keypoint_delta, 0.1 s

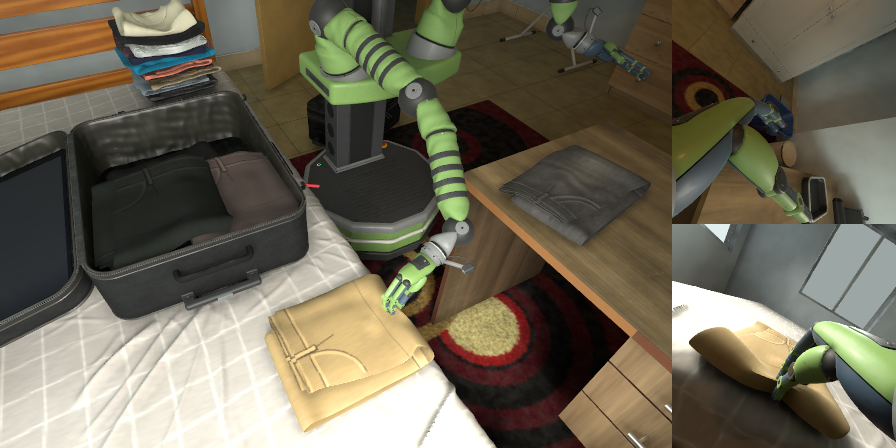R 143 914 609, -39 86 -33, -72 -51 -47, 10, tips 12 23 147, 16 47 143, 5 49 143. L 872 585 1216, 40 11 -91, -81 -43 -40, 118, tips 15 27 141, 23 -110 144, 6 -110 144. Camera 935, 0 71 71, 100 0 0

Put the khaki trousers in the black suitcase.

R513500509493494495507504504t505531497i502482491m500491495 L500500500
